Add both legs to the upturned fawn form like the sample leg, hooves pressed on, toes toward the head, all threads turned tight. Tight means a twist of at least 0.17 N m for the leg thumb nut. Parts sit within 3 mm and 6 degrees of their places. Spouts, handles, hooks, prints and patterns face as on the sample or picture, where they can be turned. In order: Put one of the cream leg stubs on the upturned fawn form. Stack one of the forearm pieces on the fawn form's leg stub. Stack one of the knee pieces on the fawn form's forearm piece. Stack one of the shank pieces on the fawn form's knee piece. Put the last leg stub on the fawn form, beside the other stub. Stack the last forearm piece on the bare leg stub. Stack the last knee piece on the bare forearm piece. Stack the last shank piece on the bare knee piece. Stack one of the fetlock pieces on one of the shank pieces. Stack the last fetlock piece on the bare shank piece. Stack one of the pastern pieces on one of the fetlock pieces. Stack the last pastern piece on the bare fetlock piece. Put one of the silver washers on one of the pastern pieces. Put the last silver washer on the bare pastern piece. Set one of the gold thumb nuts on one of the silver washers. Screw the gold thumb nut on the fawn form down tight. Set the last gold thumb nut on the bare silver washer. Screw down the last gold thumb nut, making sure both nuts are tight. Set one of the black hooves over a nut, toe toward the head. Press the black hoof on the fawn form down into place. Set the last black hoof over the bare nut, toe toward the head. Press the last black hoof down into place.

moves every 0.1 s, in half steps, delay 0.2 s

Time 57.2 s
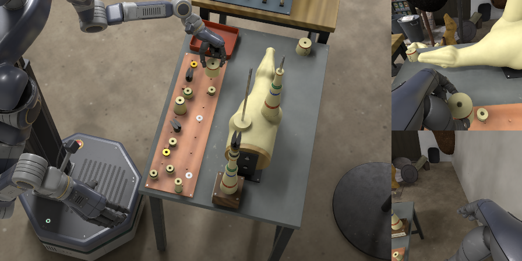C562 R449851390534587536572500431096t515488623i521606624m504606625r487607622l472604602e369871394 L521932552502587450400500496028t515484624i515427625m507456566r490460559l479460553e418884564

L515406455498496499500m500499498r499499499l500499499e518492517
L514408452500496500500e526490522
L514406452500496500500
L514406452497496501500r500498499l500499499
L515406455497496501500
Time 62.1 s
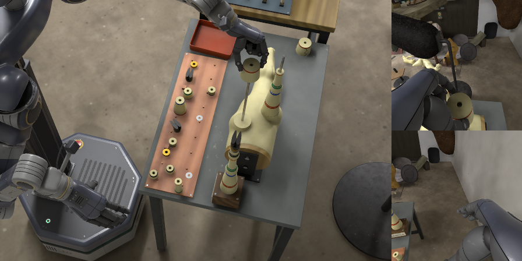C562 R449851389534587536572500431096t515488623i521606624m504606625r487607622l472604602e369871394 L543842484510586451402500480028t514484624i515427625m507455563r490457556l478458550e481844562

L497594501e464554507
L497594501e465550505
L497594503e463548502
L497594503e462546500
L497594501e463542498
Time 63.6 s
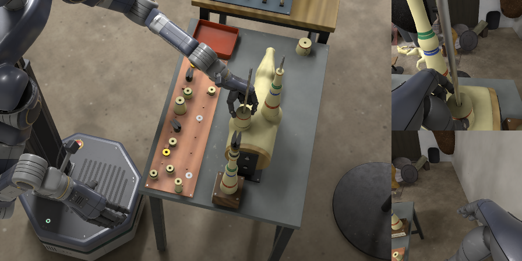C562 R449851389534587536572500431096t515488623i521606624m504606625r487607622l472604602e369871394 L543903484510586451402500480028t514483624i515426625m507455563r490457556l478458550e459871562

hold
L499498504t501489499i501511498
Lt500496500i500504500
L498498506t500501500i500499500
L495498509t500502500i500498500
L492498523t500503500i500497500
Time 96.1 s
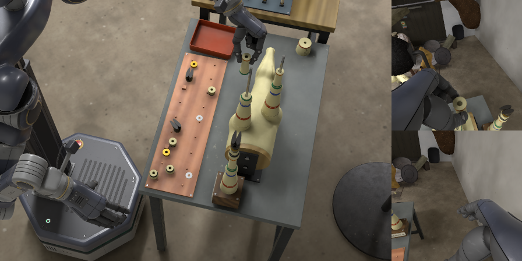C562 R449851389534587536572500431096t515488623i521606624m504606625r487607622l472604602e369871393 L541823482492587451401500514009t516472624i516442626m507455563r490457556l478458551e485821569

L506502508
hold
hold
hold
hold
hold
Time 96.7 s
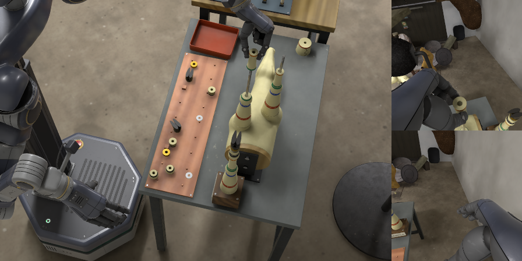C562 R449851389534587536572500431096t515488623i521606624m504606625r487607622l472604602e369871394 L544824484493587451401500514009t516472624i516442626m507455563r490457556l478458551e484821570

L496500501t503484496i502515495
hold
L497498501
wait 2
L497500501501500498500
L497504501501500496500
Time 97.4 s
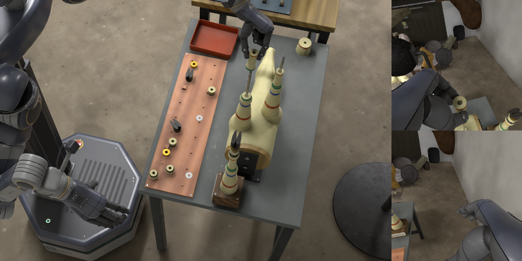C562 R449851389534587536572500431096t515488623i521606624m504606625r487607622l472604602e369871394 L544824484493587451401500514008t517472625i516441626m507455563r490457556l478458551e484821570

L497508503502500494500
L499510504
L497510501
L497508501
L497506501
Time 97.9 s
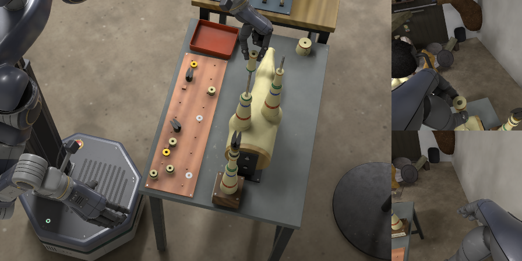C562 R449851389534587536572500431096t515488623i521606624m504606625r487607622l472604602e369871394 L544826484495587452401503514008t517472625i516441626m507455563r490457556l478458551e484823570

hold
hold
hold
L497524501
L497552501t501485496i503516494
L499578502e487544508
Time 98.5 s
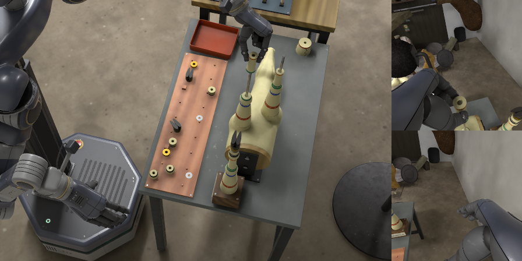C562 R449851389534587536572500431096t515488623i521606624m504606625r487607622l472604602e369871394 L544828484495587452401503514008t517472625i516441626m507455563r490457556l478458551e483825571

L499592502e482550511
L497596503e478556509
L497588501e478554503
L497572501e484542499
L497556501e485532501
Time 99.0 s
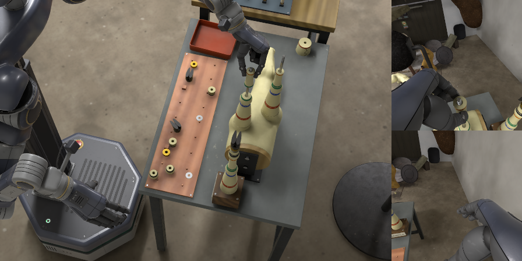C562 R449851389534587536572500431096t515488623i521606624m504606625r487607622l472604602e369871394 L544851484495587452401502514008t516472625i517442626m507455563r490457556l478458551e478839573

L497538501
L497520501
L497508501
hold
hold
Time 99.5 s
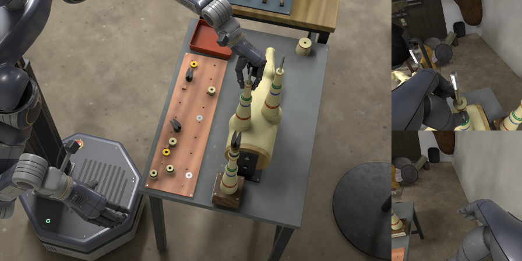C562 R449851389534587536572500431096t515488623i521606624m504606625r487607622l472604602e369871394 L544863484495587452401503514008t516472625i517442626m507455563r490457556l478458551e475844573

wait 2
Lt501490497i501511496
L499500504t500498499i500503499
Lt500501500i500499500
L499498508t500502500i500498500
L502494526t500503500i500497500
L502492545500502500500t500505500i500494500m500500501r500501501l500500501
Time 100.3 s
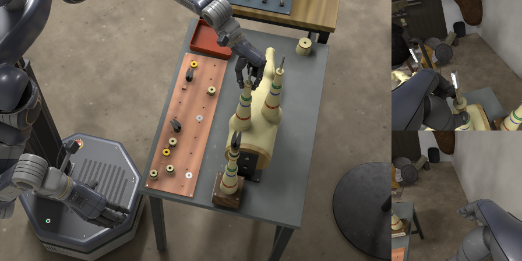C562 R449851389534587536572500431096t515488623i521606624m504606625r487607622l472604602e369871394 L544863484495587452401502514011t516473624i517440626m507455563r490457556l478458551e475844573

L487502557500508500500t499512500i499484499m500501505r500502504
L466518558500512500500t499513500i498483499m500502507r500501503l501502505e458520543
L442536529500518500500t499507500m500501507r500502506l500501503e455530533
L424552493500524500500i499495500m499500506r500500504l501502505e456540517
L415558476500528500500t500499500r500500504l500501504e458544507
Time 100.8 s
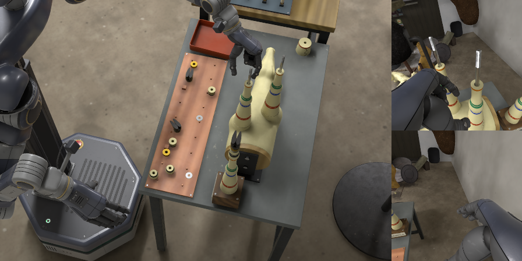C562 R449851390534587536572500431096t515488623i521606624m504606625r487607622l472604602e369871394 L537867496491587452403502523032t515487624i515422626m507457570r490459560l478460555e466849582

L413560475499528502500m500500503r500500503l501501504e458542505
L415560476499526502500l500500502
L417560476500526500500m500500501r500500502
L420564473502528501500r500501501
L426568469501530503500r500501501
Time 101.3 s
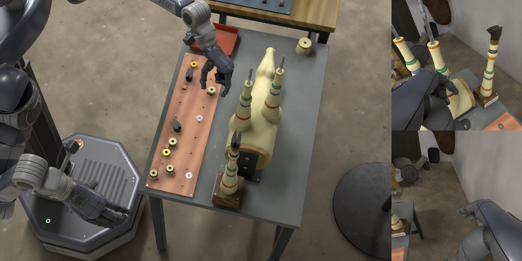C562 R449851389534587536572500431096t515488623i521606624m504606625r487607622l472604602e369871393 L514883490479587456412502547032t515486624i515421626m506457574r490459565l478461559e454861583

L435574461499534502500e486520485
L445578456499534502500e499516478
L455580451499536502500e513516468
L465584446499536502500e527514458
L477586444500536500500
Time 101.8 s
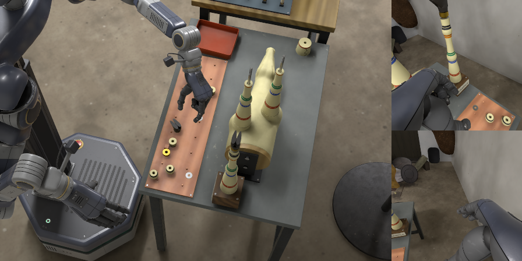C562 R449851389534587536572500431096t515488623i521606624m504606625r487607622l472604602e369871394 L497904478465587465431501572032t515486624i515421626m506457574r490460566l478461559e451868578

L484584442500536500500
L484588446500532500500
L484590454500528500500
L484588467500520500500
L484584478501512498500e505512449
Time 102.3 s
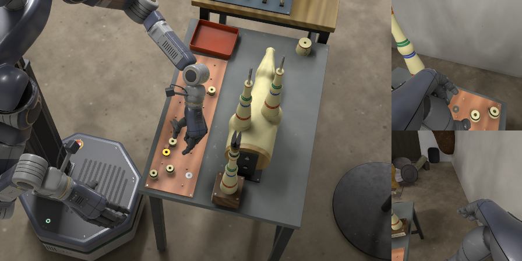C562 R449851389534587536572500431096t515488623i521606624m504606625r487607622l472604602e369871394 L492926465455586477455500589032t515486624i515421626m506457574r490460566l478461559e459870564

L486570487499506497500e498510461
L489554494e495510471
L492536497
L494520500
L497508501
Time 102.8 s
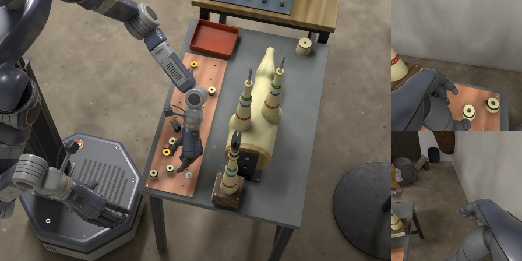C562 R449851389534587536572500431096t515488623i521606624m504606625r487607622l472604602e369871394 L488947460453586481463500593032t515486624i515421626m506457574r490460566l478461559e460874550

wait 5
L499498502
hold
hold
L494514500t500495500i500505500
L488528498
L484534497t500495500i500506500
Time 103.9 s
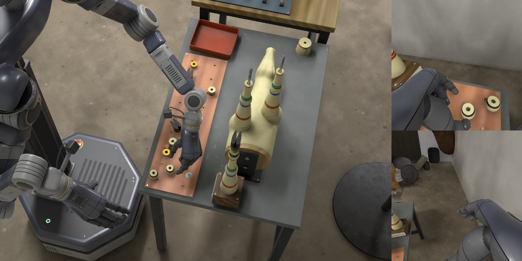C562 R449851389534587536572500431096t515488623i521606624m504606625r487607622l472604602e369871394 L488948460454587481463500593032t515486624i515421626m506457574r490460566l478461559e459874550

L484534497t500496500i500506500
L488526498t500496500i500506500
L492516499t500496500i500506500
Lt500496500i500507500
Lt500495500i500507500
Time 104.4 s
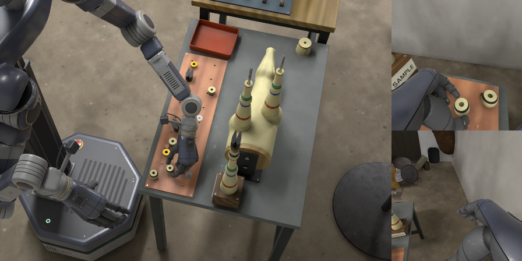C562 R449851389534587536572500431096t515488623i521606624m504606625r487607622l472604602e369871394 L485956458454586481463500593020t515478625i515430626m506457574r490460566l478461559e457877545

Lt500495500i500507500
Lt500496499i500505498
Lt500491498i501510497m500500497r500499498l501500498
Lt501485496i502514495r500500497
Lt501484496m500500497l501499497
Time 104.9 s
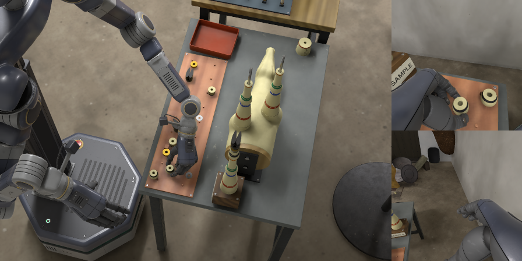C562 R449851389534587536572500431096t515488623i521606624m504606625r487607622l472604602e369871394 L484957458454587481463500593015t515476625i515435626m506457574r490460566l478461559e457877545

Lt501483496i502515495m500500497r500500497
Lt501484496m500500497r500500497l500500498
Lm500500497r500500497l500500498
L499494502
L499474502m500500497r500500497l500499498
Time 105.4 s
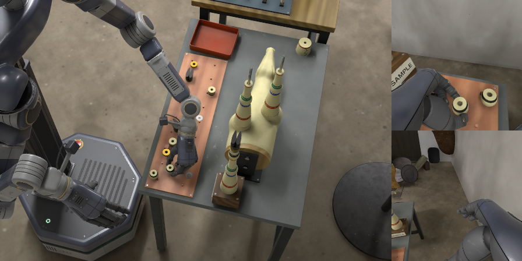C562 R449851389534587536572500431096t515488623i521606624m504606625r487607622l472604602e369871394 L484957458454587481463500593014t515475624i515436625m506456569r490460561l479460555e457877545

L499450502
L504422508500498500500e512486546
L512404515500494500500m500500497r500499498l500499498e514480558
L521398524500488500500e508478558
L527400532499484502500e505478554
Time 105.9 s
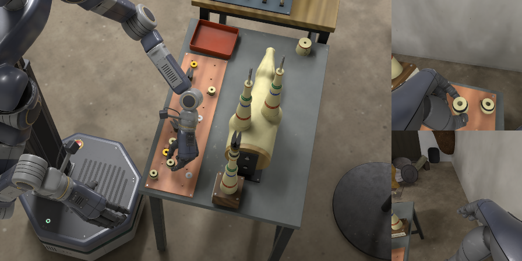C562 R449851389534587536572500431096t515488623i521606624m504606625r487607622l472604602e369871394 L486944459454587480461500592014t515475624i515436625m506456566r491460558l479459553e458875551

L532404536499482502500m500499499r499499499
L534406537500482500500
L536404537500482500500
L536406537499482502500r500498499e512468540
L536406537499480502500
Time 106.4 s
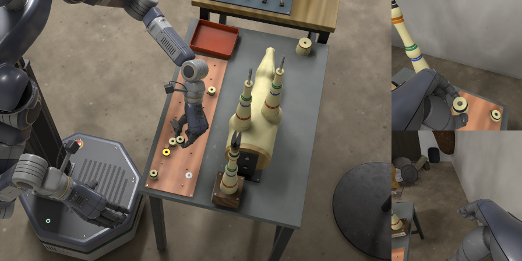C562 R449851389534587536572500431096t515488623i521606624m504606625r487607622l472604602e369871394 L494917468458587473447501585015t515475624i515436625m506456563r490459556l478458551e458869567

L536406537500480500500
L538408536500482500500
L543410536500482500500e521460526
L547410537500480500500e523454525
L549412536499480502500
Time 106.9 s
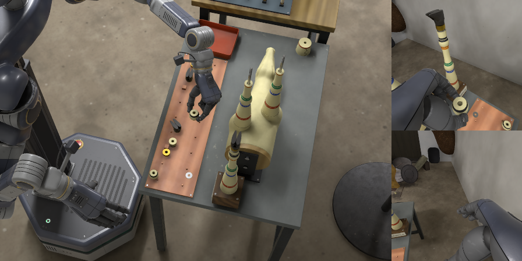C562 R449851389534587536572500431096t515488623i521606624m504606625r487607622l472604602e369871394 L507889478464587465431500572015t515475624i515436625m506455563r490457556l478458551e462858578

L552414534499480502500
L556416536500480500500
L558420534500478500500e524450510
L561422533500478500500e525448508
L564424534500480500500e527448503
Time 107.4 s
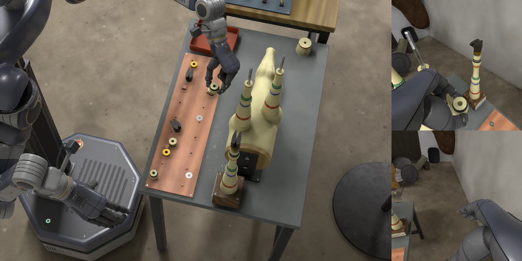C562 R449851389534587536572500431096t515488623i521606624m504606625r487607622l472604602e369871394 L522866488471587459418500557015t515475624i515436625m506455563r490457556l478458551e468846582

L566424535500480500500e526448498
L567426533501478498500e525450494
L568428531501478498500e524450491
L570428530500478500500e526446486
L572430524500478500500e529442478
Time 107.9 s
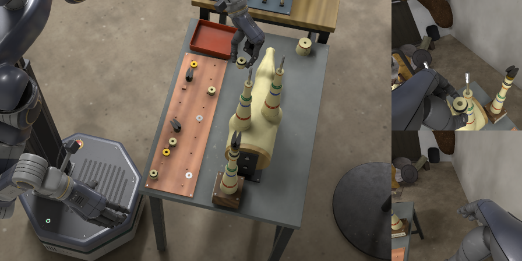C562 R449851389534587536572500431096t515488623i521606624m504606625r487607622l472604602e369871394 L542845497481587454408500539015t515475624i515436625m506455563r490457556l478458551e475832581

L575446510501476498500e530450468
L573464495501476498500e528460461
L561482483498480499500
L548494478500486500500
L530500481501490498500
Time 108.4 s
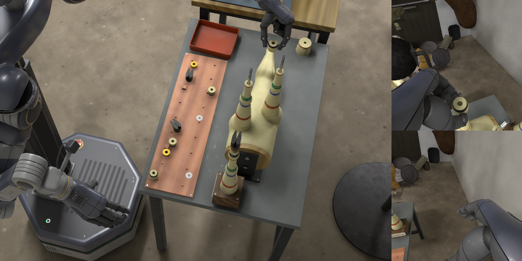C562 R449851389534587536572500431096t515488623i521606624m504606625r487607622l472604602e369871394 L562833498490586451402500519015t515475624i515436625m506455563r490457556l478458551e483819573

L515502488
L505502497
L500500500500498500500
hold
hold
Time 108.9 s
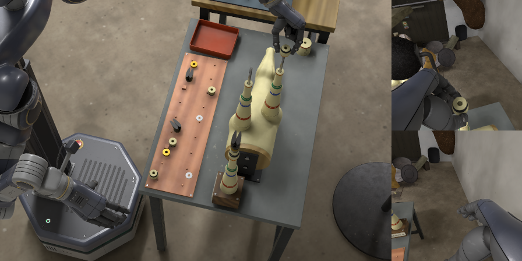C562 R449851389534587536572500431096t515488623i521606624m504606625r487607622l472604602e369871394 L567833495493587451401500514015t515475624i515436625m506455563r490457556l478458551e485818568

hold
hold
hold
L495500503
hold
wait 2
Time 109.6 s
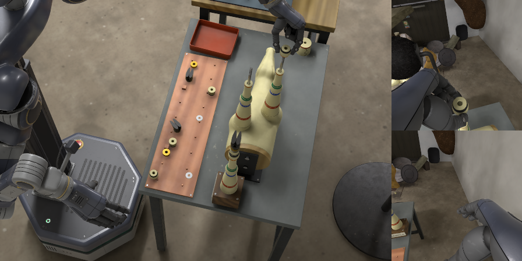C562 R449851389534587536572500431096t515488623i521606624m504606625r487607622l472604602e369871394 L567833495493587451401500514015t515475624i515436625m506455563r490457556l478458551e485818568

L497500501
L498504499
L497508501
L497510501498500499500
L499510502
L499508502
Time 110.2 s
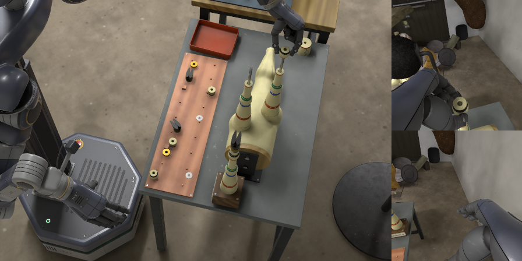C562 R449851389534587536572500431096t515488623i521606624m504606625r487607622l472604602e369871394 L567835495493587450401500514015t515475624i515436625m506455563r490457556l478458551e485819568

L497506501
hold
hold
hold
L497518501
L497540501
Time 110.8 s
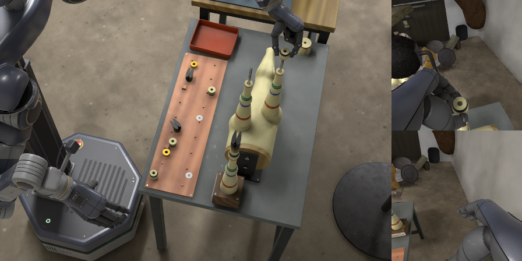C562 R449851389534587536572500431096t515488623i521606624m504606625r487607622l472604602e369871394 L567836495493586450401500514015t515475624i515436625m506455563r490457556l478458551e485821569

L497556501e494528504
L497560501e494528504
L497554501e496528501
L497542501500500500500e496522499
L497526501
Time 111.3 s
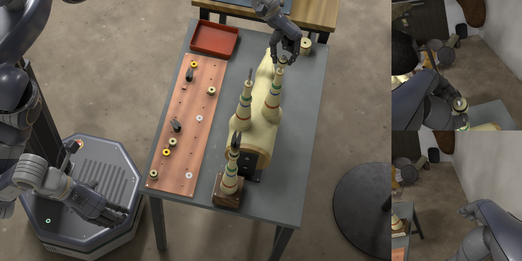C562 R449851389534587536572500431096t515488623i521606624m504606625r487607622l472604602e369871394 L567849495493586450401500514015t515475624i515436625m506455563r490457556l478458551e483828570

L497514501
L497506501
hold
hold
Lt500492498i501508498
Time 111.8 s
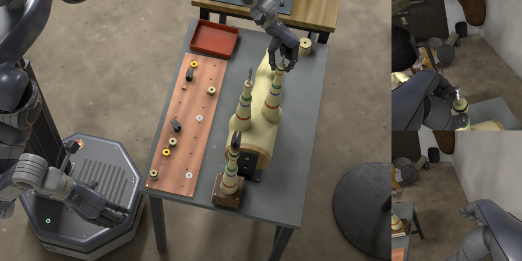C562 R449851389534587536572500431096t515488623i521606624m504606625r487607622l472604602e369871394 L567855495493586450401500514015t515475624i515436625m506455563r490457556l478458551e483830570

L499500504t500501500i500501500
L498500506t500502500i500499500
L499498508t500502500i500497500
L500494525t500503500i500496500
L500492544t500507500i500490500m500500502r500501502l500501502
L484502554500496500500t500508500i500488500m500500506r500504503l500501504
L461516552502492501500t500505500m500502507r500501505l500501503
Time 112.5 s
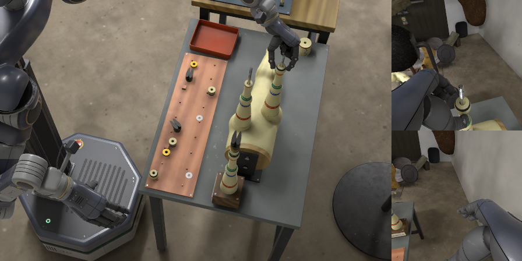C562 R449851389534587536572500431096t515488623i521606624m504606625r487607622l472604602e369871394 L567855497493586450401500514019t515478624i515433626m506455563r490457556l478458551e482830571

L435532522502490501500m500501507r500501503l501502503e460526550
L418546487504488501500i500499500m500500505r500499505l501502503e461528540
L411554470504486501500m500499504r500501505l501501503e466534526
L410554465504486501500m500500502e468536519
L410554467504488501500r500500502l500500502
